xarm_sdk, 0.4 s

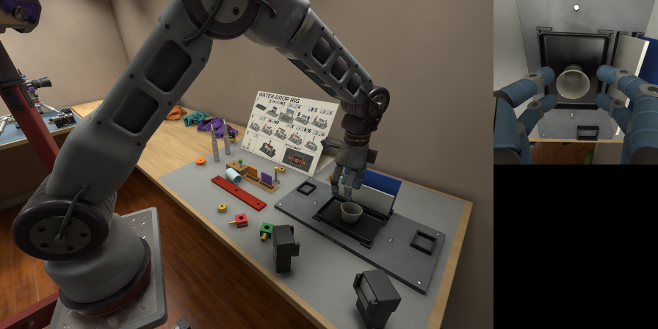R 928 -23 883, 1 0 -100, 90 44 1, 46, tips 18 -31 146, 18 31 146, -18 31 147, -18 -31 146. Base. Camera 489 -401 1291, 30 80 -52, 92 -38 -6
arm.set_servo_cartesian([927.6, -23.0, 883.4, 179.3, 0.3, 116.0])
arm.set_gripper_position(311)
arm.move_thumb(18.0, -30.8, 146.3)
arm.move_index(18.4, 31.4, 146.2)
arm.move_middle(-18.4, 31.2, 146.6)
arm.move_ring(-18.4, -31.2, 146.2)
base.move(0.0, 0.0, 0.0)

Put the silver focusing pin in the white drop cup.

arm.set_servo_cartesian([899.0, 86.2, 887.9, 179.5, 0.3, 133.5])
arm.set_gripper_position(162)
arm.move_thumb(18.0, -21.0, 145.8)
arm.move_index(18.4, 20.4, 145.2)
arm.move_middle(-18.4, 19.2, 145.6)
arm.move_ring(-18.4, -20.2, 145.2)
